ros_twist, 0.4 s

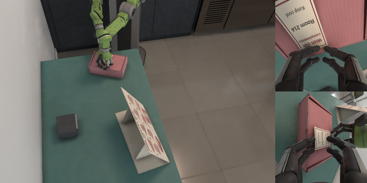R 556 -27 117, 70 36 -61, 65 2 76, 29, tips 18 -23 146, 18 23 147, -18 23 146, -18 -27 147. L 687 1 88, 10 -4 -99, 41 91 1, 8, tips 18 14 141, 18 -10 141, -18 -12 142, -18 12 142. Base. Camera 1854 356 1428, -60 -6 -80, -15 99 4

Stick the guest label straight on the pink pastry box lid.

right_twist: {linear: {x: 0.011, y: -0.156, z: 0.027}, angular: {x: -0.11, y: 0.24, z: -0.07}}
right_gripper: {position: 0.030}
right_thumb: {thumb_x: 0.000, thumb_y: 0.000, thumb_z: 0.000}
right_index: {index_x: 0.000, index_y: 0.000, index_z: 0.000}
right_middle: {middle_x: 0.000, middle_y: 0.000, middle_z: 0.000}
right_ring: {ring_x: 0.000, ring_y: 0.012, ring_z: -0.002}
left_twist: {linear: {x: 0.002, y: 0.000, z: 0.045}, angular: {x: 0.00, y: 0.00, z: 0.00}}
left_gripper: {position: 0.033}
left_thumb: {thumb_x: 0.000, thumb_y: 0.012, thumb_z: 0.003}
left_index: {index_x: 0.000, index_y: -0.021, index_z: 0.006}
left_middle: {middle_x: 0.000, middle_y: -0.023, middle_z: 0.005}
left_ring: {ring_x: 0.000, ring_y: 0.021, ring_z: 0.006}
cmd_vel: {linear: {x: 0.000, y: 0.000}, angular: {z: -0.002}}
